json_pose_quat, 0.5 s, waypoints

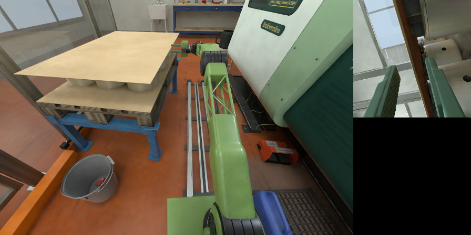R 1192 174 767, 19 98 0, 0 0 -100, 35. Base. Head -3 44. Camera 22 190 1089, 72 -4 -69, -5 -100 0
{"arm": {"position": [1.192, 0.174, 0.767], "rotation": [0.703, -0.705, 0.065, -0.067], "gripper": 0.035}, "base": [0.000, 0.000, 0.000], "head": [-0.053, 0.767]}

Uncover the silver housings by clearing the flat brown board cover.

{"arm": {"position": [1.207, 0.226, 0.766], "rotation": [0.706, -0.702, 0.067, -0.069]}, "head": [-0.052, 0.768]}
